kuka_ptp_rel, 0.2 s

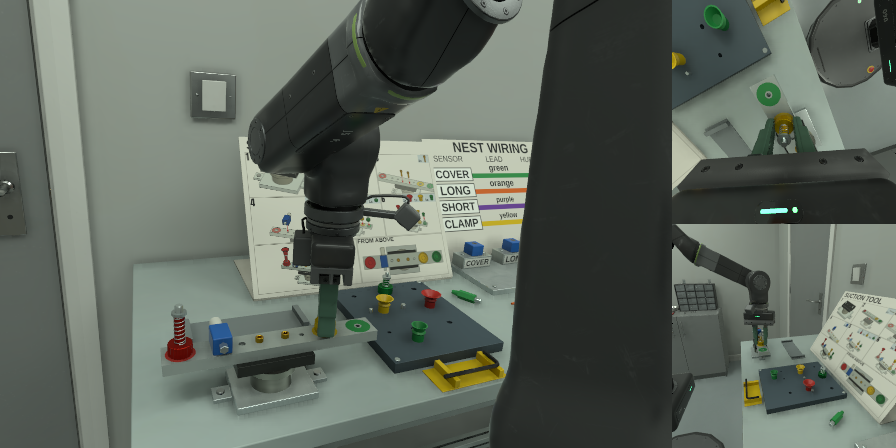R joints -9 22 94 0 64 -61, 483 -2 84, 0 0 -100, -94 34 0, 25. Torso joints 374. Base. Camera 18 194 364, 88 -38 -29, -37 -92 7

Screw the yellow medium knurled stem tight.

PTP_REL {A1 -0.06, A2 -0.06, A3 0.06, A4 0.19, A5 0.03, A6 25.64}
GRIP(0.4)
